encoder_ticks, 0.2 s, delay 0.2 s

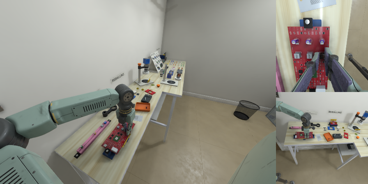R joints -35 108 81 123 70 87 -31, 567 -190 52, 0 0 -100, -84 -54 0, 12. Torso joints 618. Base. Camera 232 -49 521, 72 -46 -52, -54 -84 0
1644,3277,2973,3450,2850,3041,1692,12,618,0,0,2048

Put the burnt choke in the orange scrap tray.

1658,3294,2949,3418,2822,3063,1703,0,618,0,0,2048
